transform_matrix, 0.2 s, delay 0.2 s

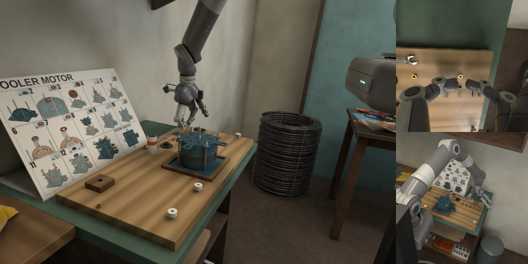R 641 -289 53, -1 -9 -100, -12 -99 9, 13, tips 0 -19 157, 30 125 157, 0 17 160, -30 125 157. Camera 305 635 379, 28 -90 -34, -95 -32 6
matrix: 0.993 -0.117 -0.006 0.641 -0.117 -0.989 -0.087 -0.289 0.005 0.087 -0.996 0.053; gripper: 0.013; thumb: 0.000 -0.019 0.157; index: 0.030 0.125 0.157; middle: 0.000 0.017 0.160; ring: -0.030 0.125 0.157

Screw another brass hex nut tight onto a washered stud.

matrix: 0.997 -0.080 -0.004 0.641 -0.080 -0.993 -0.087 -0.288 0.003 0.087 -0.996 0.031; thumb: 0.000 -0.019 0.158
